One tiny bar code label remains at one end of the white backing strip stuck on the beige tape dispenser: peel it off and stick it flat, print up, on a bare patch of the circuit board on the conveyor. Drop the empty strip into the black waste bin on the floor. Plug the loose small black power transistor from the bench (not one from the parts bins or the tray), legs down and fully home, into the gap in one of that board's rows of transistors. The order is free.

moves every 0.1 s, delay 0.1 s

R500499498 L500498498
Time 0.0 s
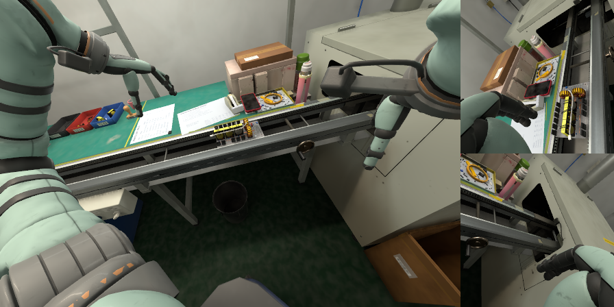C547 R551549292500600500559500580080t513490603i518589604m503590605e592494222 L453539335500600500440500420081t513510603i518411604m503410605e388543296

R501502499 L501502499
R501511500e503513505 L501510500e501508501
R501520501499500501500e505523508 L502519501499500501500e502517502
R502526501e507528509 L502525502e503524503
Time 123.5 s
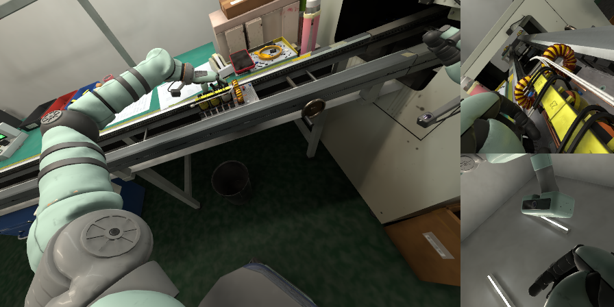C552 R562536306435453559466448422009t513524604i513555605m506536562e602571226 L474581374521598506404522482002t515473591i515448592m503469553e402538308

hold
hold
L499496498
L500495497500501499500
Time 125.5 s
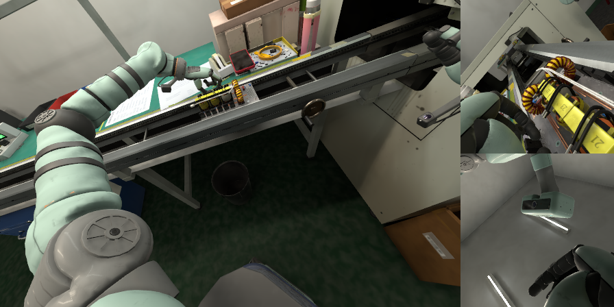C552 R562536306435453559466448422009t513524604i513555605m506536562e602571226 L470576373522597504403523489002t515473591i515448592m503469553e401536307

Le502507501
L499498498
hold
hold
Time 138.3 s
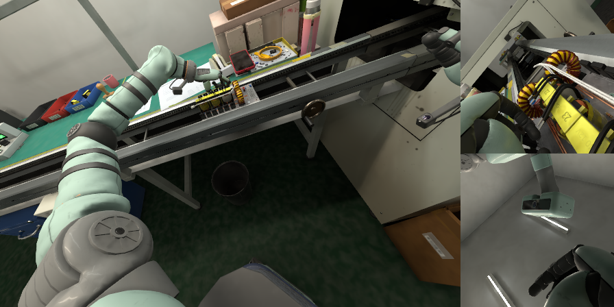C552 R562536306435453559466448422009t513524604i513555605m506536562e601571226 L477579374522597506404522486002t515473591i515448592m503469553e404548310

L495494497
L496494497
L497496497
hold
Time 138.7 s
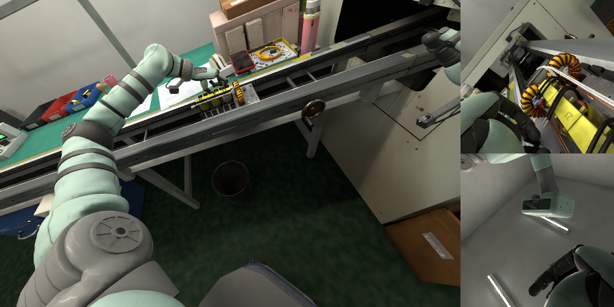C552 R562536306435453559466448422009t513524604i513555605m506536562e601571226 L475577373522597506404522486002t515473590i515448592m503469553e403547309

hold
L500497498
hold
hold
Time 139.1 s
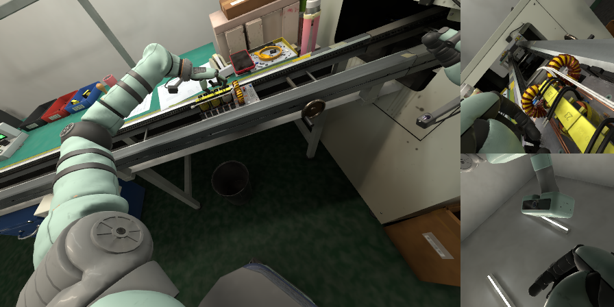C552 R562536306435453559466448422009t513524604i513555605m506536562e601571226 L475577373522597506404522486002t515473590i515448592m503469553e402546309

hold
L494499496500499501500
L489500495500498502500
L485500494
L484502493
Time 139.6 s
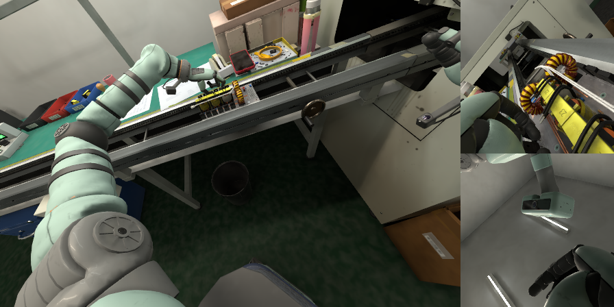C552 R562536306435453559466448422009t513524604i513555605m506536562e601571226 L472577372520598506403521484002t515473590i515448592m503469553e400544306

L486502494
L488502495e496507497
L492502496e499511500
L496501498e501511501
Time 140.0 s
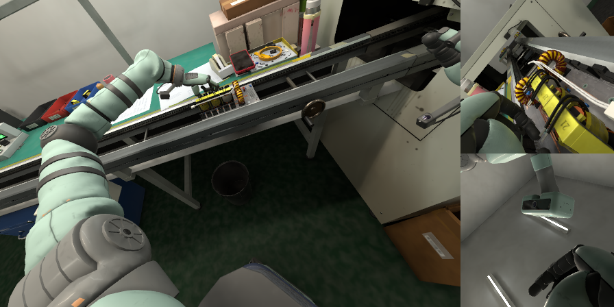C552 R562536306435453559466448422009t513524604i513555605m506536562e601571227 L466579371520598506403521484002t515473591i515448592m503469553e397544304

L499500498e503510503
L500500499e504510504
L500499500
L500500500
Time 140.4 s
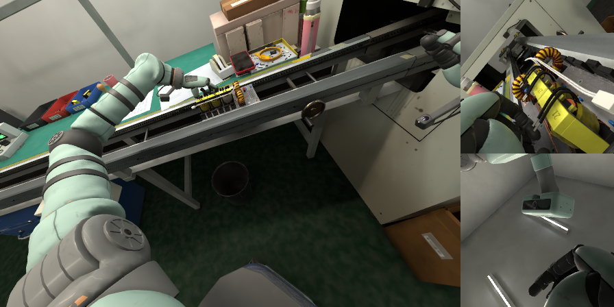C552 R562537306435453560466448422009t513524604i513555605m506536562e601571227 L466580371520598506403521484002t515473590i515448592m503469553e397547305

L500500500500500500500
hold
hold
hold
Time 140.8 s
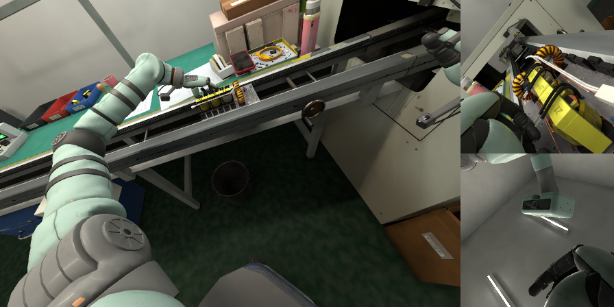C552 R562536306435453559466448422009t513524604i513555605m506536562e601571227 L466581372520598506403521484002t515473591i515448592m503469553e398548305

hold
L501499498502500500500
L502498497503499501500
hold
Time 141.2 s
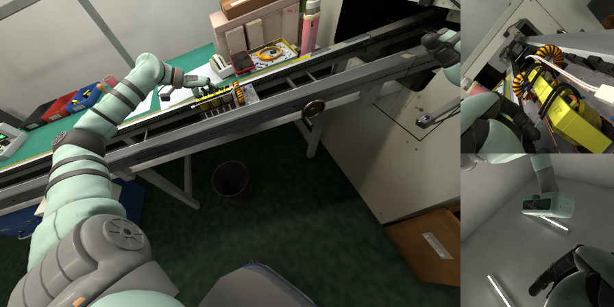C552 R562537306435453560466448422009t513524604i513555605m506536562e601571227 L466581372520598507403521485002t515473591i515448592m503469553e397548305

L500497498501500500500t500502500i500498500
Lt500504500i500496500m501498504
Lm502497507
Lm502497506
